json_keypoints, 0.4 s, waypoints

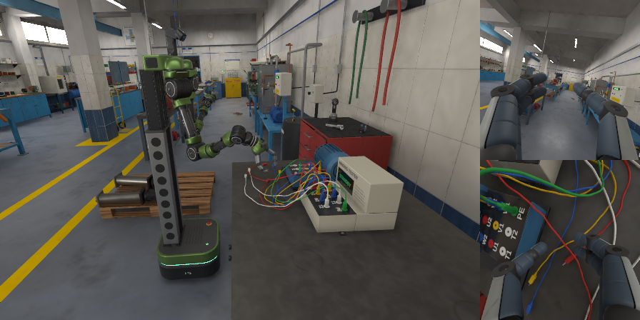R 558 -545 1043, 44 -32 -84, -86 -40 -30, 40, tips 0 -29 145, 12 28 146, -12 29 147. L 205 691 1328, -18 89 42, 98 15 11, 40, tips 0 29 146, 12 -28 147, -12 -28 146. Base. Camera 336 -1722 1531, 5 94 -35, 100 -7 -3
{"right": {"points": [504.9, -506.2, 1144.0, 584.1, -532.5, 1052.6, 531.8, -556.6, 1034.3], "thumb": [0.0, -29.1, 145.3], "index": [11.5, 28.3, 146.5], "middle": [-11.5, 28.5, 146.6]}, "left": {"points": [226.8, 584.0, 1278.3, 234.8, 695.3, 1331.7, 175.6, 686.3, 1325.2], "thumb": [0.0, 29.0, 145.7], "index": [11.5, -28.4, 146.7], "middle": [-11.5, -28.1, 146.2]}, "base": [0.0, 0.0, 0.000]}

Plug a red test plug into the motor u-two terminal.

{"right": {"points": [516.5, -555.5, 1126.1, 560.9, -560.3, 1010.7, 501.3, -551.3, 1003.4], "thumb": [0.0, -29.3, 145.4], "index": [11.5, 28.2, 146.5], "middle": [-11.5, 28.4, 146.7]}, "left": {"points": [227.3, 584.0, 1278.1, 235.6, 695.4, 1331.6, 175.8, 686.3, 1325.0], "thumb": [0.0, 29.3, 145.4], "index": [11.5, -28.3, 146.6], "middle": [-11.5, -29.2, 146.4]}, "base": [0.0, -0.1, 0.000]}
